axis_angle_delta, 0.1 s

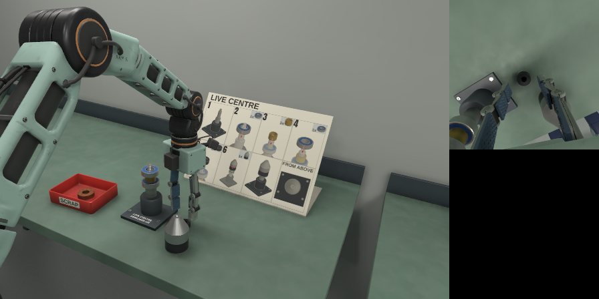R 604 68 61, 0 -1 -100, -26 -97 1, 56. Base. Camera -59 -362 582, 82 40 -41, 46 -89 5

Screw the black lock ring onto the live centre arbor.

position: 0.0 0.0 -0.4; gripper: 5.0
base: 0.0 0.0 0.0
